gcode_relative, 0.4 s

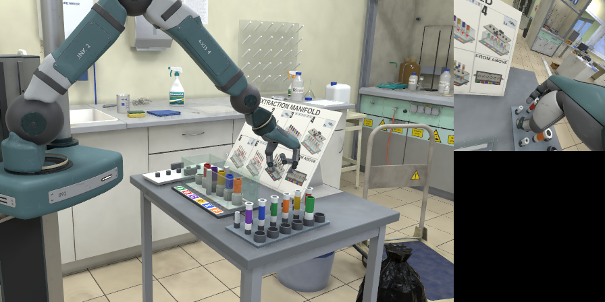R 468 451 131, -12 22 -97, 89 45 -1, 21, tips 15 22 124, 16 72 125, 6 43 74. Base. Camera 827 -632 464, -43 87 -25, 89 45 3

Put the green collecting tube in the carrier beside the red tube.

G91 G1 X74.3 Y-41.1 Z-13.0 A0.3 B-0.5 C-7.9 S21.1
